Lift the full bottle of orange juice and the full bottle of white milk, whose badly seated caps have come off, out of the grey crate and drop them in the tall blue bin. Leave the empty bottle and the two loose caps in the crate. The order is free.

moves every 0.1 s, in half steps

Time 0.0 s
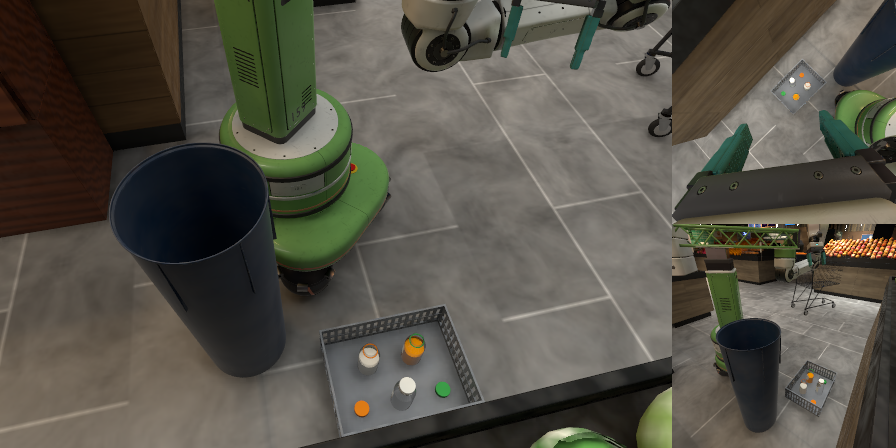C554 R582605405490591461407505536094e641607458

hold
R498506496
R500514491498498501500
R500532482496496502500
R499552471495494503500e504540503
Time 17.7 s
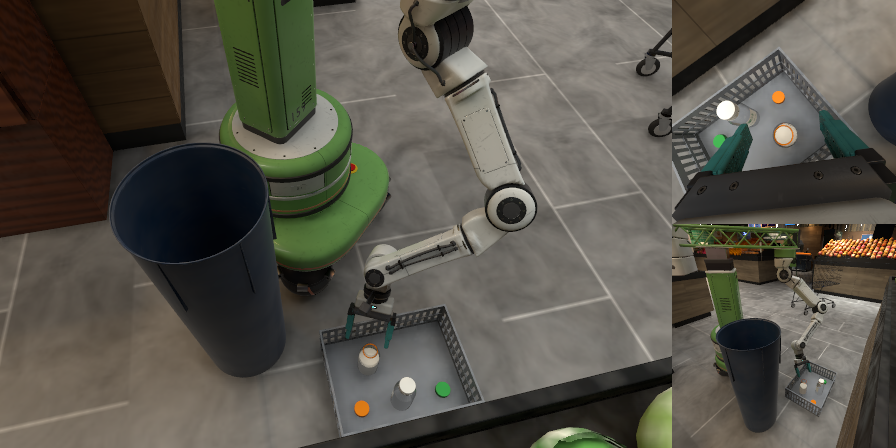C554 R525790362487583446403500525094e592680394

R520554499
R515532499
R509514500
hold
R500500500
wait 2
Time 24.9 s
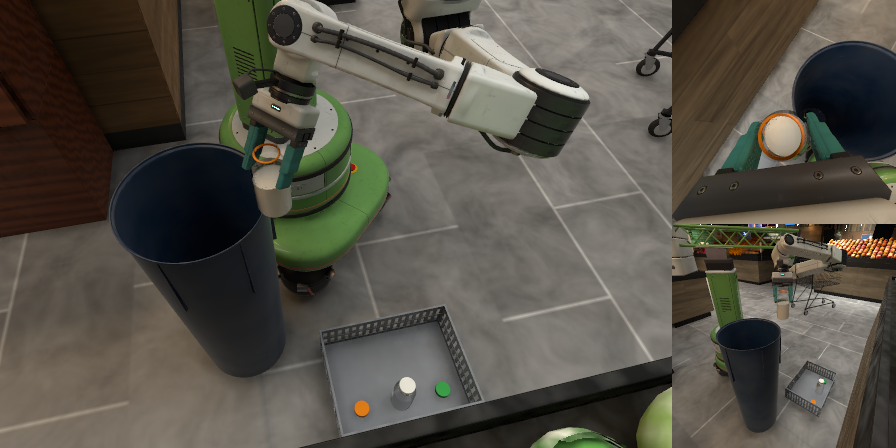C554 R471636372467584456419500559061e567595362

R401480544498514501500
R399514545498514501500
R405544542501512502500e399510500
R413564540500512500500
R422578536500510500500
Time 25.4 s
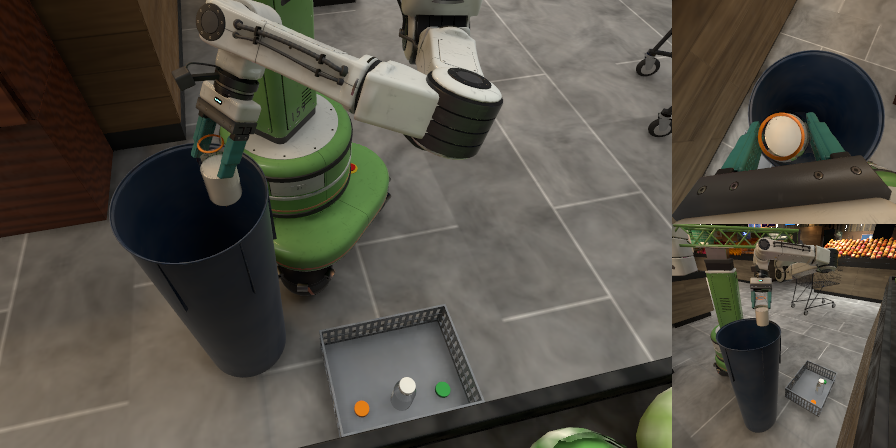C554 R447644382463583459427501568061e540594361

R430586534500510500500
R441590530501508502500
R450588526501508502500
R461578520500506500500
R472562516500504500500
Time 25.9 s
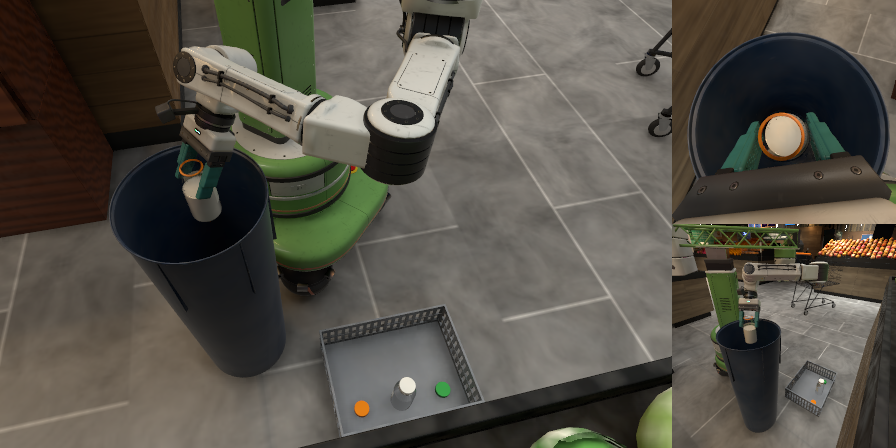C554 R433665389460583462431500572061e523607362

R483542511
R490526507500502500500
R495512503
hold
hold
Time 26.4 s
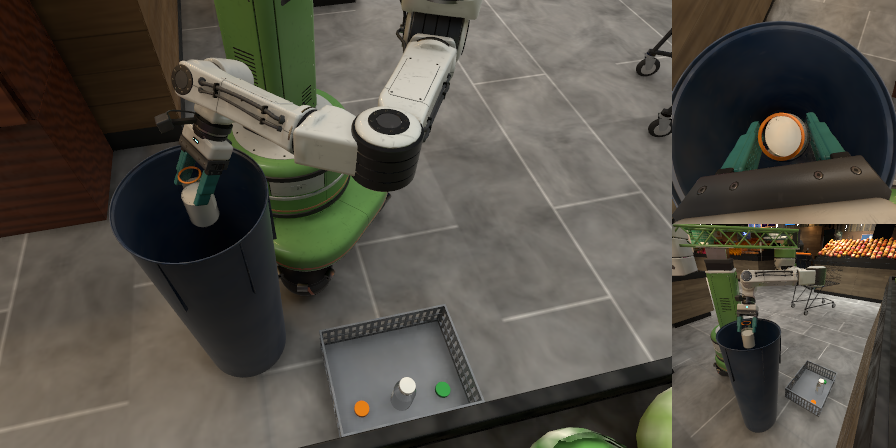C554 R431670390460583462432500573061e520612362

hold
R500498500500500500532
hold
hold
hold
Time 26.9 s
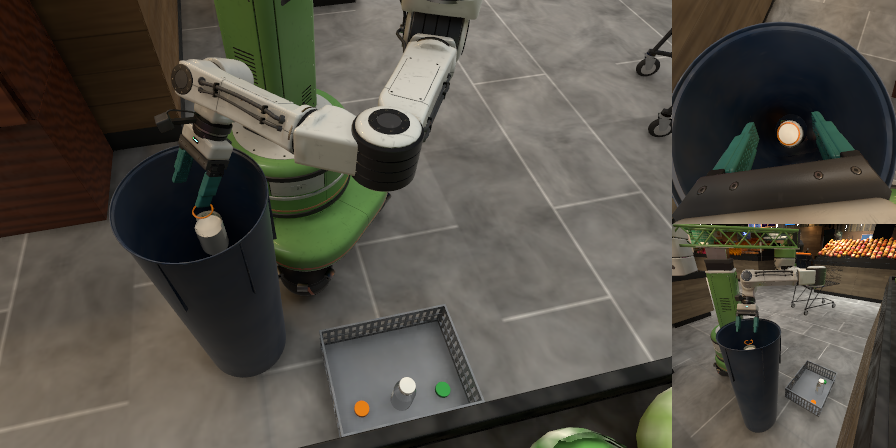C554 R431670390460583462432500573079e520611362

hold
hold
hold
hold
R503496501
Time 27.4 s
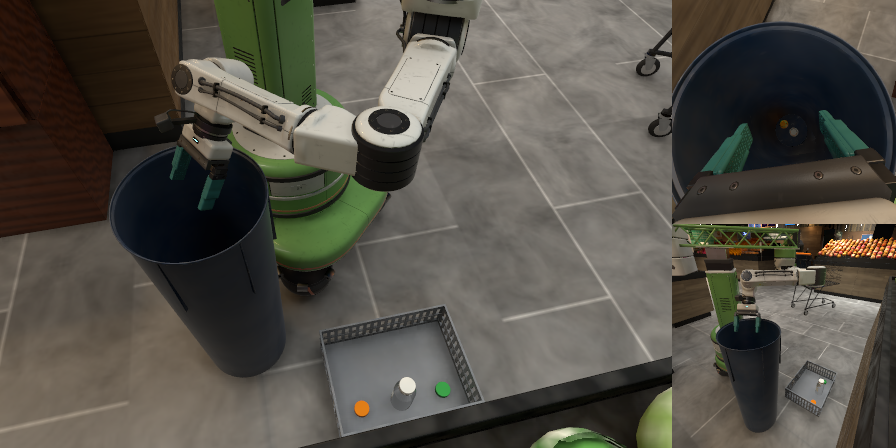C554 R431670390460583462432500573093e520611362

R504488503
R508470507e504474503
R514452515
R524434521
R533422528
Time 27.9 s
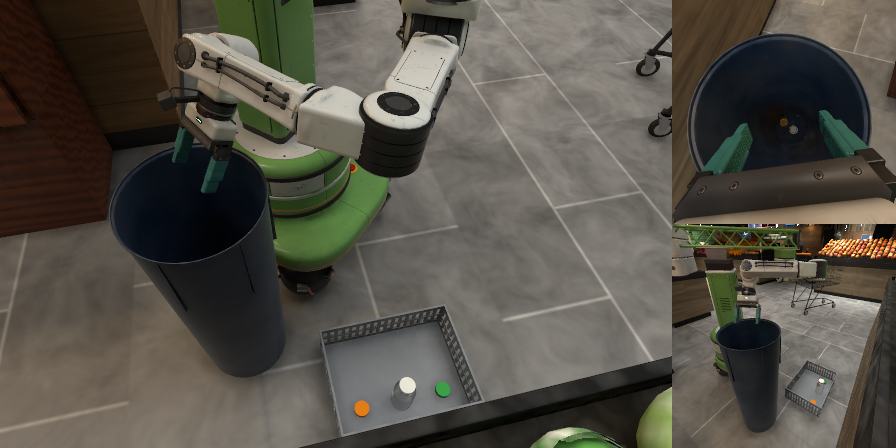C554 R435659393460583462432500573093e521605363

R537418533
R539424536
R537438533
R533452528
R524466521
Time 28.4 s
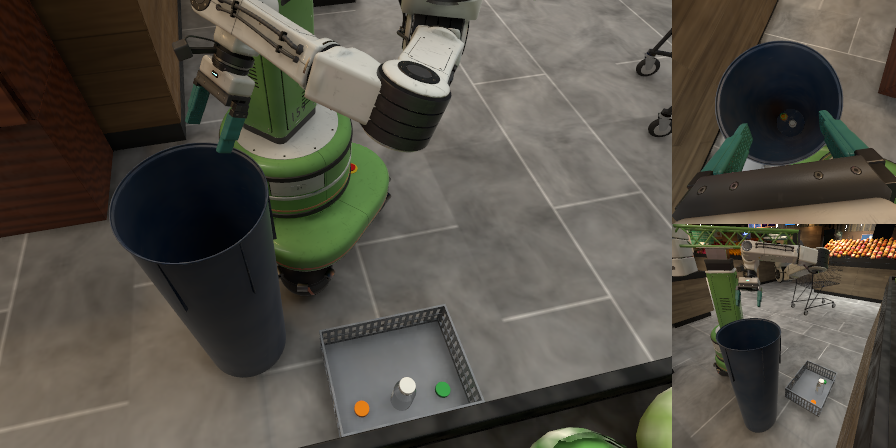C554 R444642402459583462432500573093e525594364

R516478514
R509488509
hold
hold
hold
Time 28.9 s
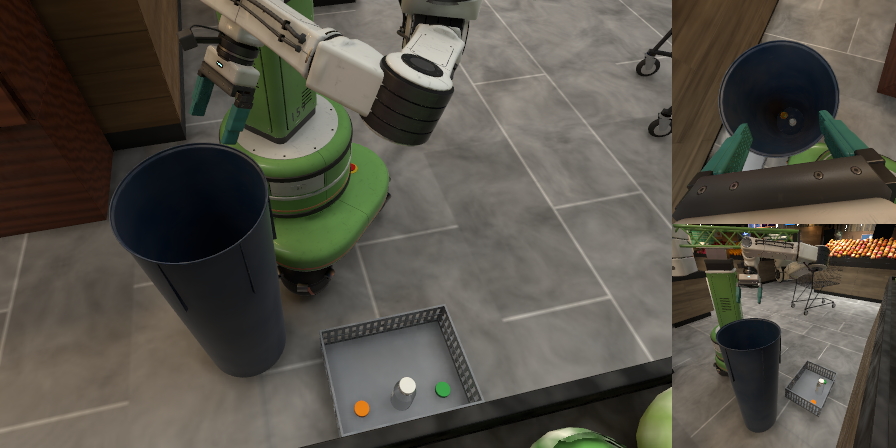C554 R446640403460583462432500573093e525592365

hold
hold
hold
hold
hold
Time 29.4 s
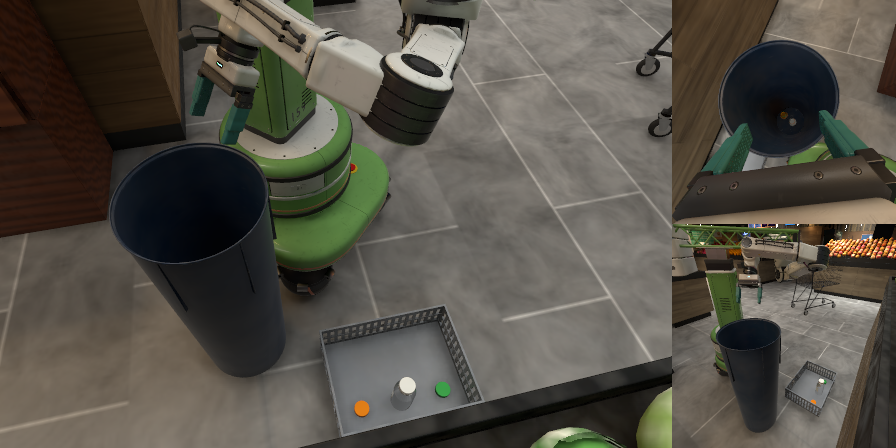C554 R446640403460583462432500573093e525592365

hold
hold
hold
hold
hold
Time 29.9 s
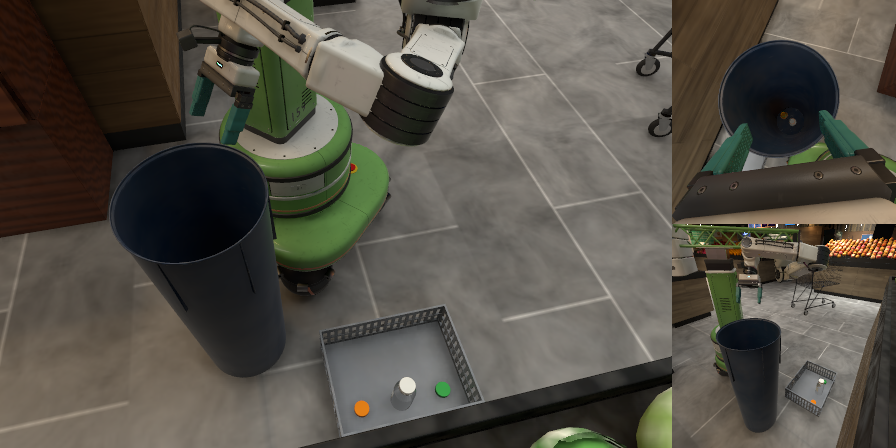C554 R446640403460583462432500573093e525592365

done
